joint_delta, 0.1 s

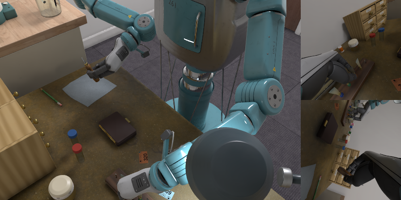R joints 81 12 -104 117 -1 -107 39, 497 -44 150, 64 -58 -51, 71 69 10, 11, tips 15 32 125, 21 58 126, 4 58 125. L joints 50 34 -23 63 67 -64 -17, 621 312 44, -10 -28 -96, -95 32 0, 0, tips 14 -39 124, 16 -55 125, 6 -44 72. Torso joints 254. Camera 782 586 714, -44 -53 -72, -76 65 -1

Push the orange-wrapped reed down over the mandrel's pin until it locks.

R537538459534491517465489t502517494i500489496m500496498 L500501500502500499501501t501496499i500504499m500500497
